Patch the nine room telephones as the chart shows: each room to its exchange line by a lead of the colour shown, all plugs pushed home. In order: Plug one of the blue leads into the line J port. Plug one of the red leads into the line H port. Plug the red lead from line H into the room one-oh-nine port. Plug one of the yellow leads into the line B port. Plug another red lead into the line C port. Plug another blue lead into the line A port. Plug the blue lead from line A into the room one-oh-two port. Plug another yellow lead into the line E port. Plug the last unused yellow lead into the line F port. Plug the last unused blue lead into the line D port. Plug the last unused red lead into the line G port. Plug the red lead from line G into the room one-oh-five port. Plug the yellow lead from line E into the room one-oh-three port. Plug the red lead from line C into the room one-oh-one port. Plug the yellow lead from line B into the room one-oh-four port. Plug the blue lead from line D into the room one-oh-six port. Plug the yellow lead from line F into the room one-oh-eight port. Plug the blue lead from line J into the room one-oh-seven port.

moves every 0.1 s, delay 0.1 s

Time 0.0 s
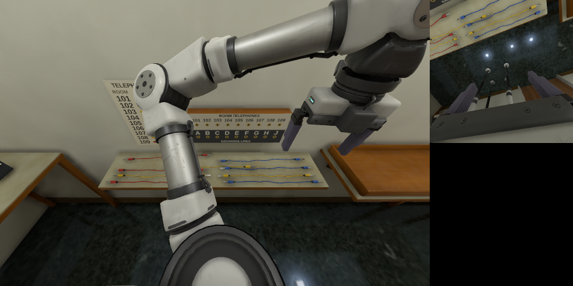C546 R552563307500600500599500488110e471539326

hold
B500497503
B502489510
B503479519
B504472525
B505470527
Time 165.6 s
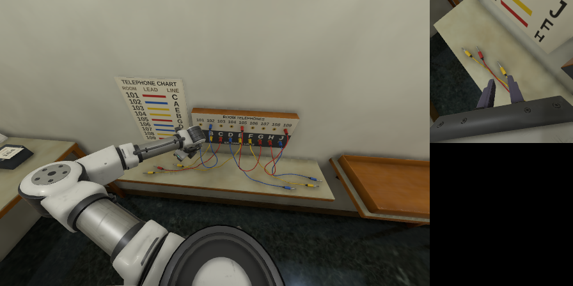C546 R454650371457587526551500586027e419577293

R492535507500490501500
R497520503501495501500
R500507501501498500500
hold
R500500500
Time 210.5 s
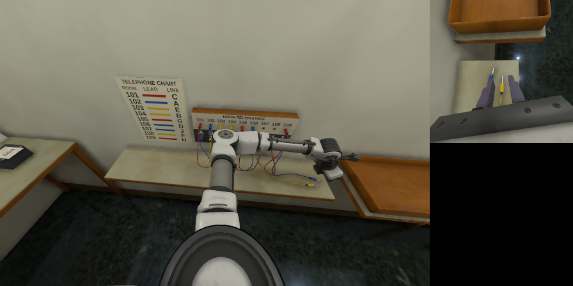C546 R628651342549587502504500400029e508595341

R493531518500515499500
R482524514501511499500
R485513509
R494505503500502500500
hold
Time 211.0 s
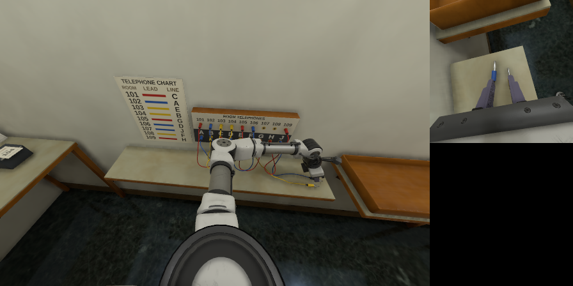C546 R623662348550587494487500401029e505603339

hold
R494510493500501500500e494502499
R488521487500502500500e489507498
R490525489500502500500
R495521494
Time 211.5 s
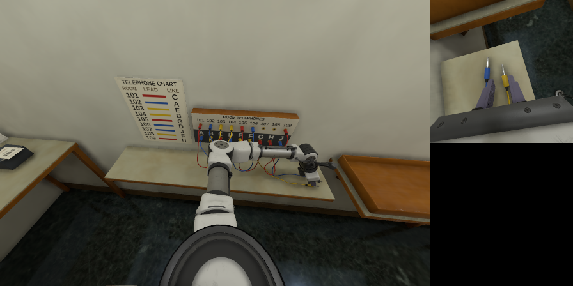C546 R620668344549587492485500401029e503605339

R498515498
R499510500
R500505500
hold
R500500500
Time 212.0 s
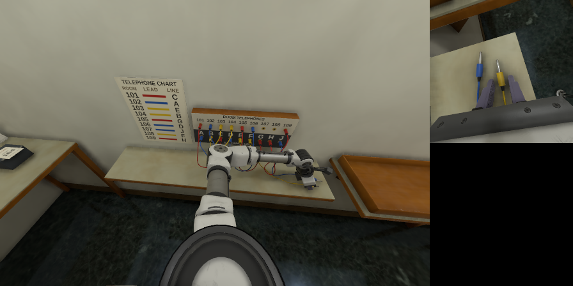C546 R620674343550587492484500401029e502609338

R500500500500500500470
hold
hold
hold
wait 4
R500489500
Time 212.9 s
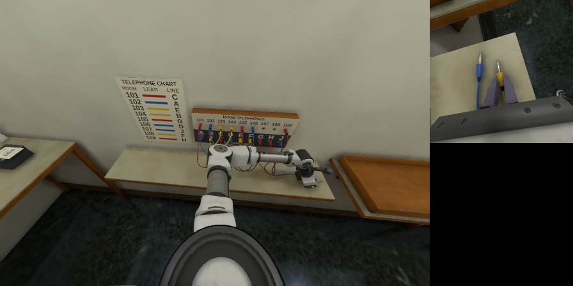C546 R620674343550587492484500401013e502609338

R499478499500499500500
R493471495500492500500e489483505
R487469490500485500500e482481505
R482468488500482500500e479482504
R479470489500481500500e479486502
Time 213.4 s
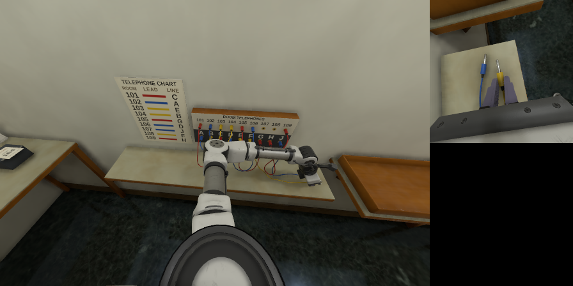C546 R616661341550587500499501400013e495601340

R477471491500481500500e480486501
R476471493500481500500e480485501
R475471495500481500500
R475472497500481500500
R474472499499481500500
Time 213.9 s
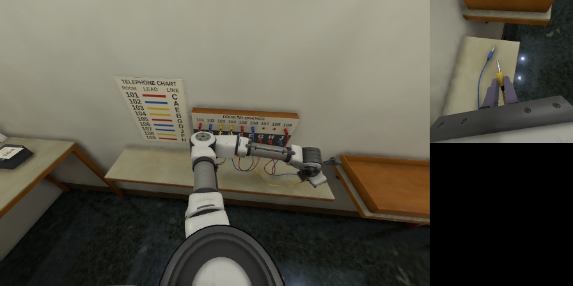C546 R604647337548586516530501405013e487595340

R474472501499480500500
R473473503500480500500e487485499
R473473505500481500500e486482499
R473473507500481500500
R473474509500481500500
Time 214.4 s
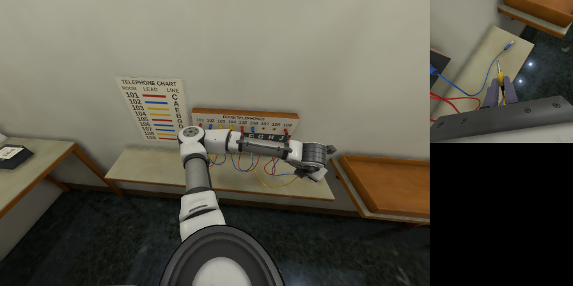C546 R590632338540586532562500422013e479588340

R473476511500481500500
R473477515500481500500
R474478518500481500500
R475480521500481500500e490485497
R477483526500480500500e493485497
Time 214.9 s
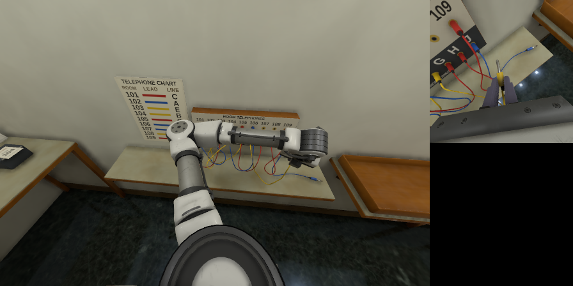C546 R575619345527586544585500448013e472581338

R480486529500480500500e497487498
R485491533500481500500
R490493535500483500500
R495499531500487501500
R499500524501491500500
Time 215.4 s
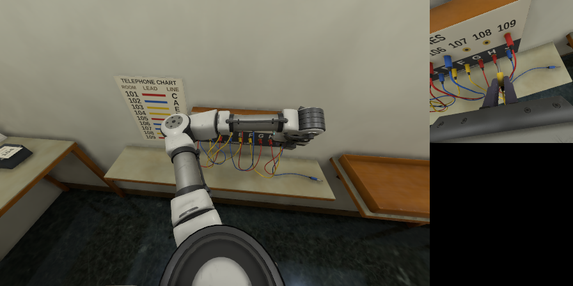C546 R566611361510586550598500481013e471575338

R500500514501495500500
hold
hold
hold
hold
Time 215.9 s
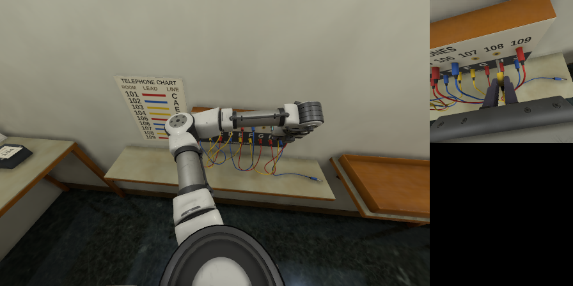C546 R566611368505585552599500489013e473575338

R501500504
R502500508500501500500
R502500509
R502500509
R501500508501500499500
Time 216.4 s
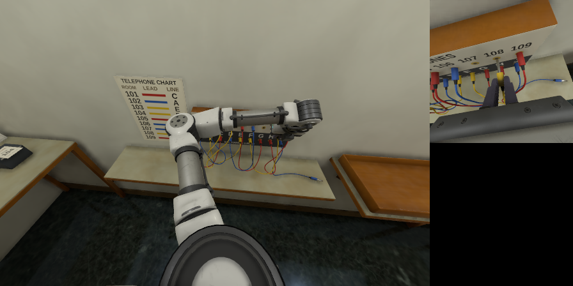C546 R566611371506586551599500489013e474576338

R501500507
R501500505
hold
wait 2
R501500504
R501500509
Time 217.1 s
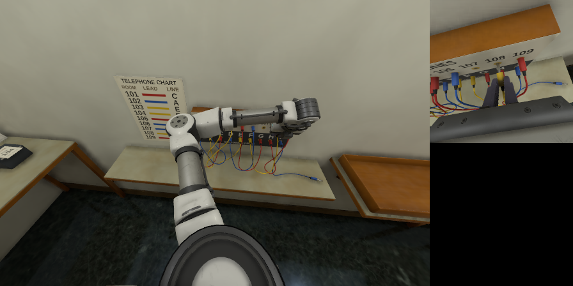C546 R567612373506585552599500489013e474576339

R502500512
R502500514
R501500514
R502500517e501497500
R502501514
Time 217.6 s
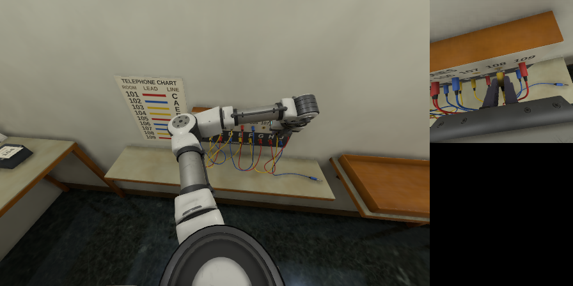C546 R567611378506586551599500489013e475576339

R501501509
hold
hold
R500500503501500500500
R500500500500500500514
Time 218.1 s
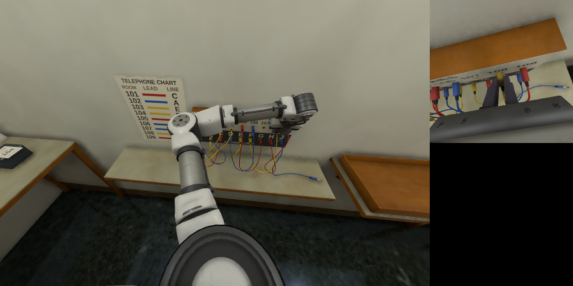C546 R568611379506586551599500489013e475575339

hold
hold
R500500500
hold
hold
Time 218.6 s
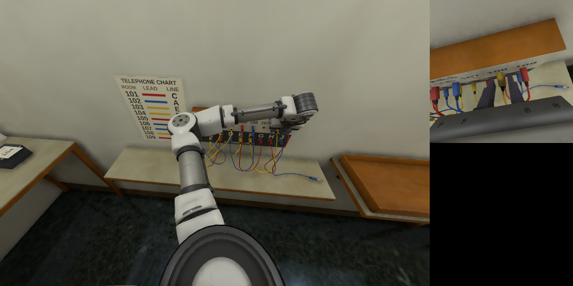C546 R567611378506586551599500489027e475575339

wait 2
R500486492
R501474485500502500503
R511476482500509501500
R522488483499515501500e510494502
R530499485499519501500e512499503
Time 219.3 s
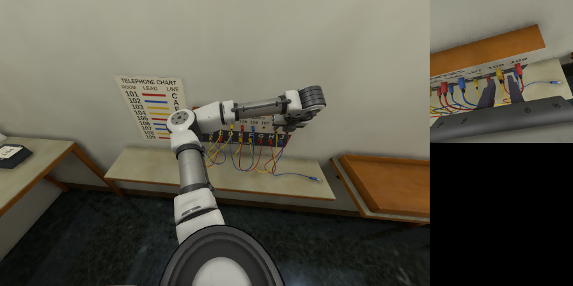C546 R569603373508586551599500483027e476572339

R532504487499520501500e514501503
R532508488500520501500
R532510488500520501500
R532512488499519501500
R532513488499519501500
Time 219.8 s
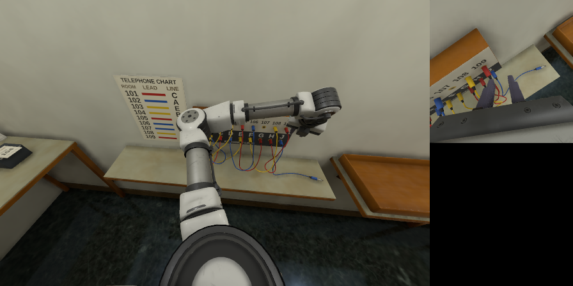C546 R585605366523587544586502449030e483573340

R531515489499520501500e516510503
R530516490500520501500e515507502
R529517490500519500500
R529518489499519501500
R528519490499520501500
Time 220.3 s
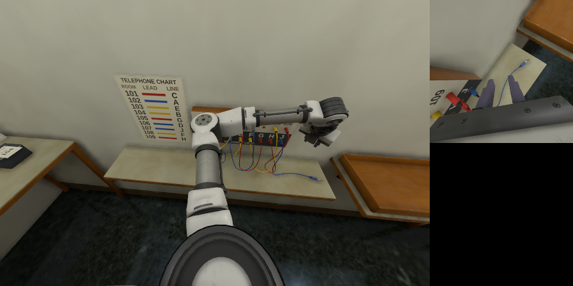C546 R602613360535588532563503422030e492578342

R527522490500520501500
R525523492500519500500e516512500
R524524492499519500500
R523526493499520501500
R521528493500520501500
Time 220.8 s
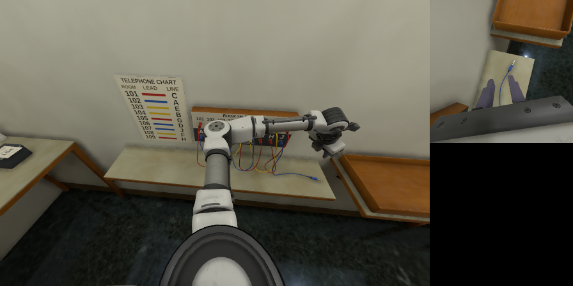C546 R617626355543589514527502404030e504588342

R519529494500519501500
R517530495499519501500
R514532497499520501500e516515496
R512533499500520501500e516515495
R510534500500519501500e516516494
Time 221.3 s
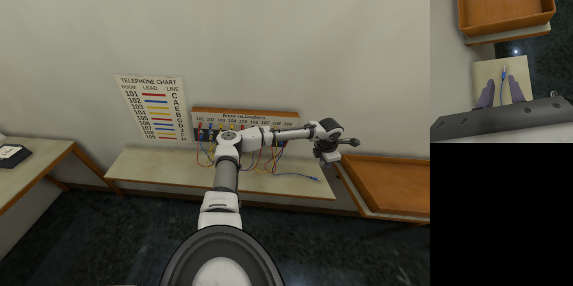C546 R626641352543590499494501400030e511595340

R507535501500519501500e516516494
R504535502500517501500e515515494
R502532502500514500500e512515494
R501520501500508500500
R500508500500503500500
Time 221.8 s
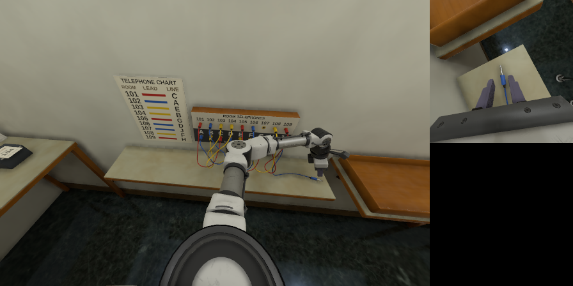C546 R629659353539591485463500407030e519604337

hold
hold
R499512501500498500500
R498524502500497500500
R498527501
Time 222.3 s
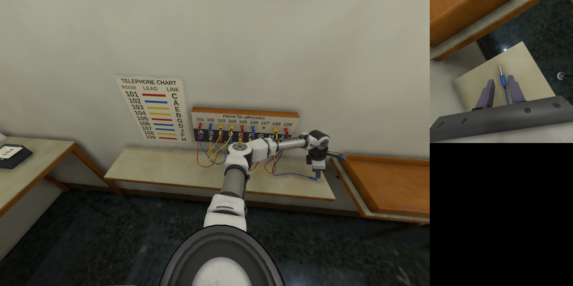C546 R629663353539591484461500408030e520606336

R499520501500499500500
R500514500
R500508500
R500504500
hold
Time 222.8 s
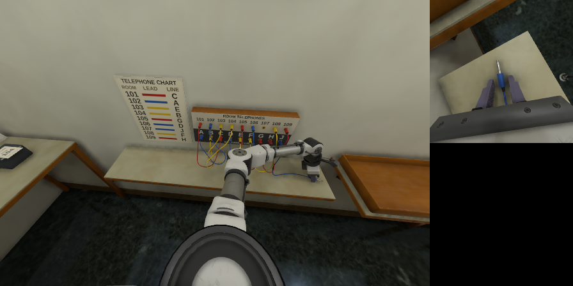C546 R629673353539591484463500407030e520611335

R500501500500500500470
hold
hold
hold
hold
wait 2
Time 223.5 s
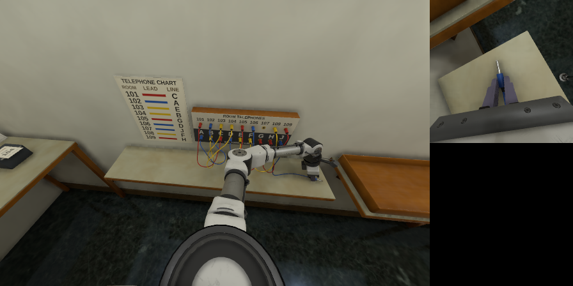C546 R629673353539591484463500407013e520611335

hold
hold
R500491500e499492503
R501479501500498500500
R502466504500492500500
R502459507500486500500
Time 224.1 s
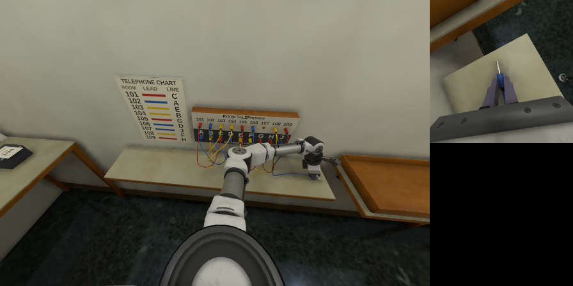C546 R629669353540591485464500407013e520609335

R501455510500483500500e492476508
R498456510500481500500e491475508
R495457510500481500500e490475507
R492457509500482499500
R489457508500482499500
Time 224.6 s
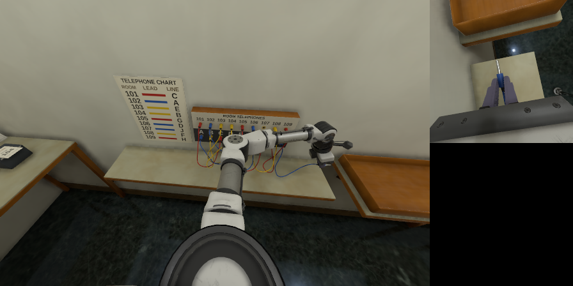C546 R628646358542591498494501400013e515596339

R486458507500481500500
R483459507500481500500e487475504
R481460507500482500500e484474503
R477462505500482500500e483477503
R474465504499481500500e480477501
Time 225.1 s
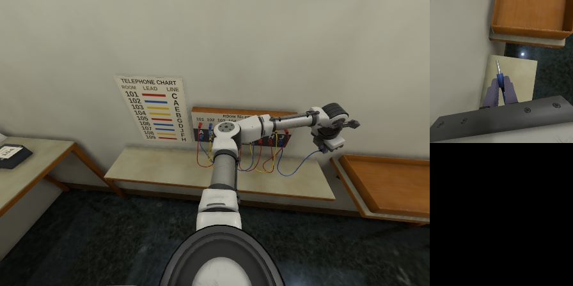C546 R620624362541590513528501404013e508584342

R471467504499481500500e478478500
R469468503500482500500
R466471502500482500500
R463475501500481500500
R461480501500481500500
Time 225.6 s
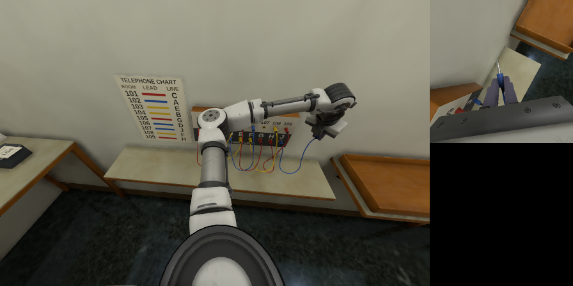C546 R604606364535590526559501420013e496573342

R459483500500481500500e471485495
R457489499499482500500e470487494
R456494498499482500500
R456501499500481500500
R456505499500481501500
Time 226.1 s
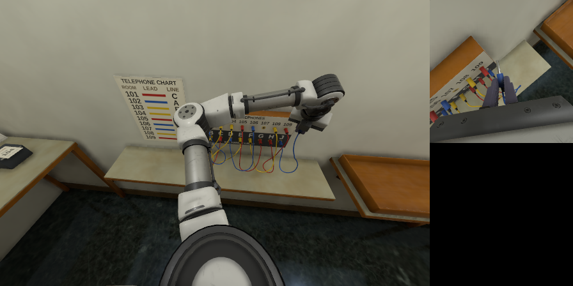C546 R582599364524590537583500445013e480568339

R457511500500481501500e470500491
R459516501500482500500e473504491
R464521504499483500500e476507492
R469523507499484500500
R479519511500487500500
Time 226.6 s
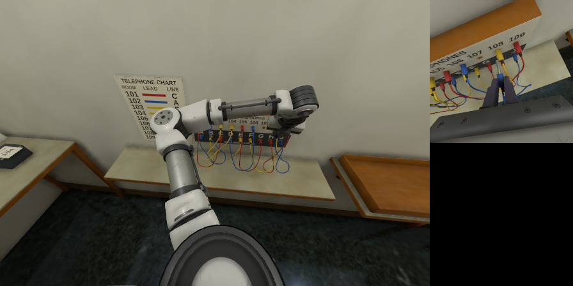C546 R558607365509590543598500479013e463570334

R488513514500492500500
R495507510
hold
R500500500501500500500
hold
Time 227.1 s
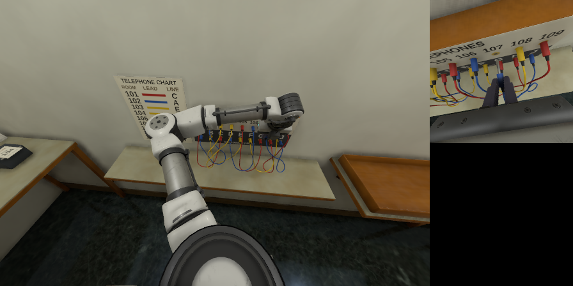C546 R554612369505590544599500489013e462572334

hold
hold
R500500504
R501500508
R501500508
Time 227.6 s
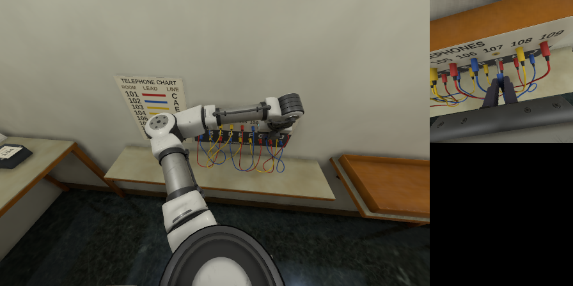C546 R554612370505590544599500489013e462572334

R501500507
R500500507
R500500508
R501500508
R501499507
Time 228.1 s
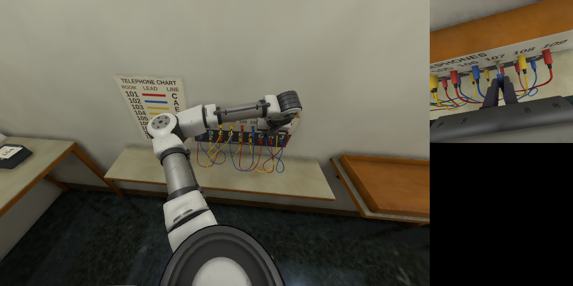C546 R554612374505590544599500489013e463573334

hold
R500499502
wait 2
R500499503
R500499505e501497500
R501499507e502494500
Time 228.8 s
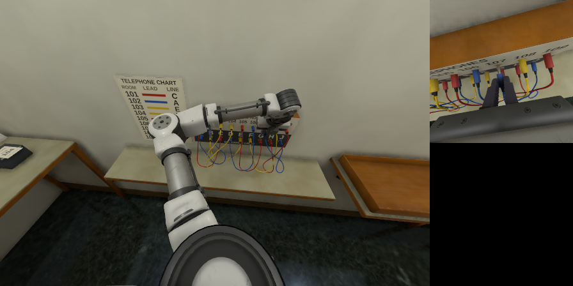C546 R554612376505590543599500489013e464573335

R501500508e503498501
R501500507e503499501
R501500508502500500500e503500501
R501500510
R501500512
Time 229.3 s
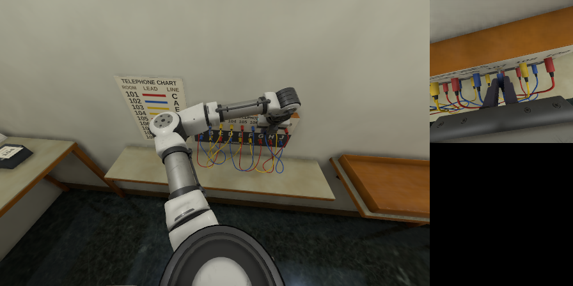C546 R555612378504590543599501489013e465572335

R501500512
R500500510
R500500509
hold
hold
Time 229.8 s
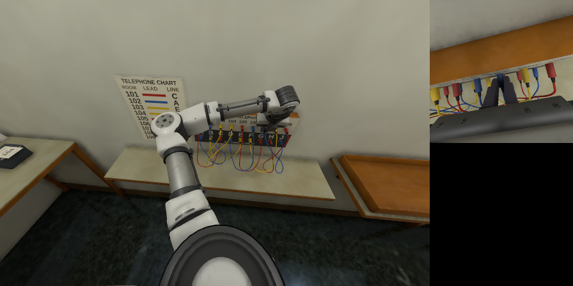C546 R555612381504590543599501489013e465573336

R500500503501500500500
R500500500500500500514
hold
R500500500
hold
hold
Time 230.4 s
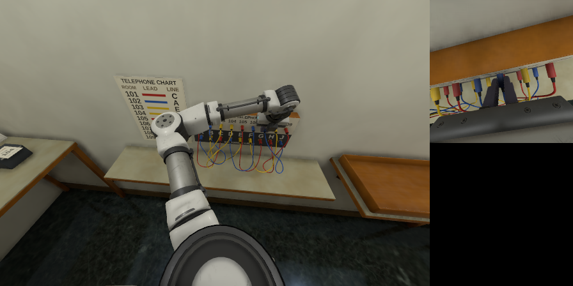C546 R555612380504590542599501489016e465573335

hold
hold
hold
R499486492
R496473484500500500513e496484496
R481476479e482487490
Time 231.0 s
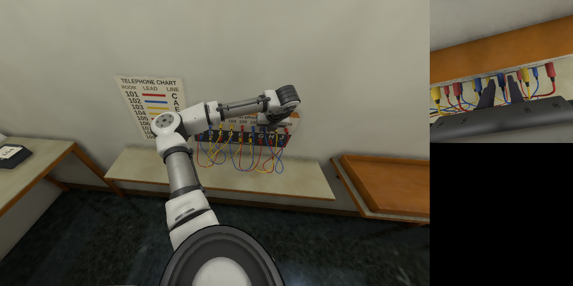C546 R555610379504590543599501489027e465572335

R465488477e467496483
R453499479e455505476
R449504481e454510472
R447506481e453513467
R447507482e454514463
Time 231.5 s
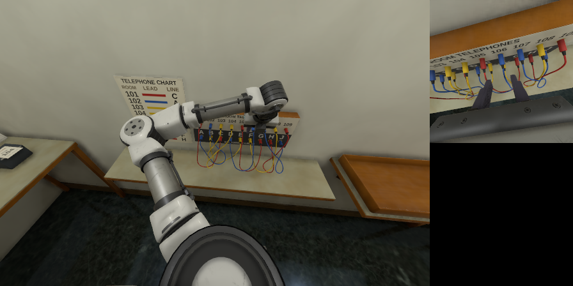C546 R536604368505590543599500489040e447570325

R446507483e457514459
R446507483e460514455
R446506483
R447505484
R447505484
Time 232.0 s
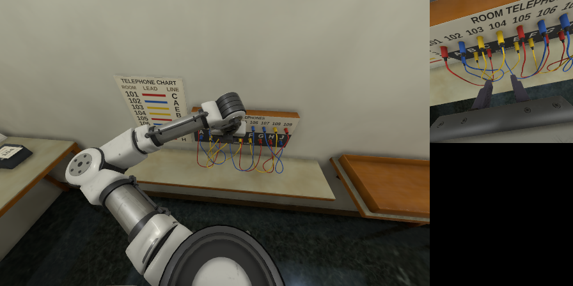C546 R508607359505590543599500489040e424579302

R446505484e475515443
R446505484
R446505484
R446506485
R446506487
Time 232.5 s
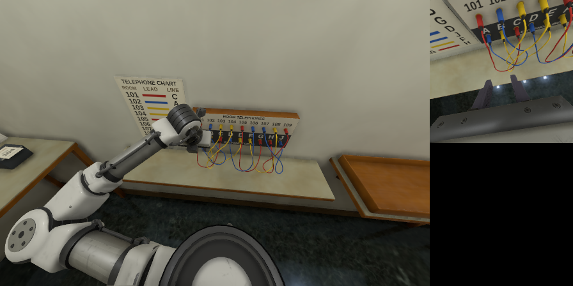C546 R479610350505590543599500488040e411590272

R448506488e498514453
R453506490e500509460
R471504494500499501500e501506478
R490501498
hold
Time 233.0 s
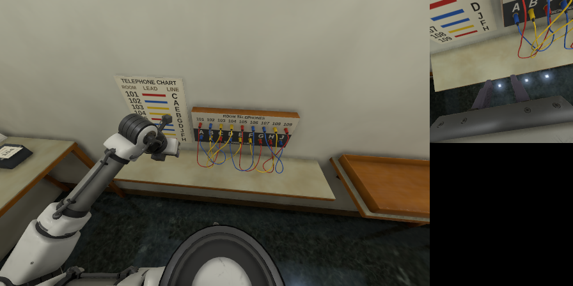C546 R455612345504590543599500489040e410597249

hold
hold
hold
hold
hold
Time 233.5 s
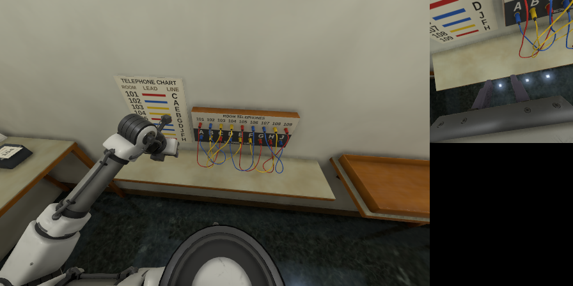C546 R455612345504590543599501489040e410597249

hold
hold
hold
hold
hold
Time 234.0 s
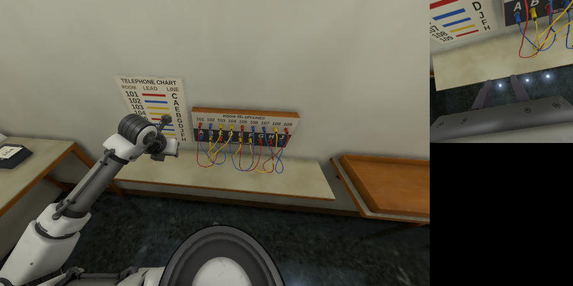C546 R455612345504590543599501489040e410597249

done
